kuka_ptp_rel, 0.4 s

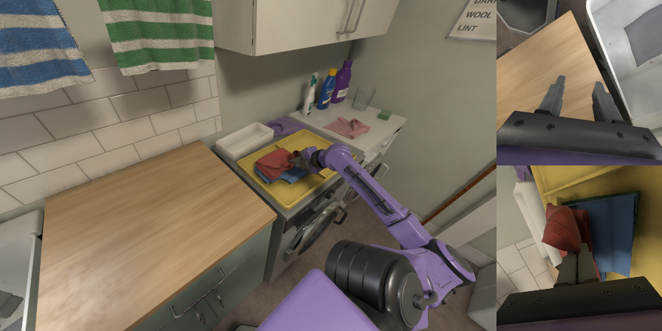R joints 138 130 54 116 -89 -65 -81, 449 -557 80, 77 0 -64, -64 1 -77, 7. L joints 154 51 37 114 -27 -97 33, 440 255 193, 0 0 -100, 63 78 0, 45. Torso joints 706. Base. Head -38 42. Camera 116 -52 579, 59 -46 -67, -62 -79 0

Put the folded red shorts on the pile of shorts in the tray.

R: PTP_REL {A1 -1.23, A2 2.39, A3 0.52, A4 1.47, A5 -0.32, A6 0.36, A7 -1.21}
R: GRIP(5.0)
